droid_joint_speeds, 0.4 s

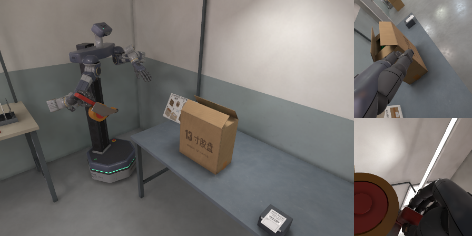R joints 89 63 -24 43 127 -83 -125, 402 -704 473, 96 -22 -17, 27 67 69, 16, tips 15 29 124, 21 61 125, 5 61 124, -12 60 122, -27 59 109. L joints -25 104 -73 49 62 -83 43, 498 -250 474, 3 -1 -100, -87 50 -3, 30, tips 55 -103 75, 27 -143 96, 4 -153 102, -18 -144 98, -40 -123 86. Torso joints 583. Base. Camera 1186 -1701 996, -23 86 -46, 96 27 2

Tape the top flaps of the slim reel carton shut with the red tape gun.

[0.01, -0.01, 0.00, 0.04, 0.00, 0.01, 0.02, 0.99, 0.000, 0.000, 0.000, 0.000, 0.000, 0.000, 0.000, 0.000, 0.000, 0.000, 0.000, 0.000, 0.000, 0.000, 0.000, 0.02, 0.00, 0.01, 0.03, 0.00, -0.01, 0.01, 0.69, 0.000, 0.000, 0.000, 0.000, 0.000, 0.000, 0.000, 0.000, 0.000, 0.000, 0.000, 0.000, 0.000, 0.000, 0.000, 0.000, 0.059, -0.239, 0.278]
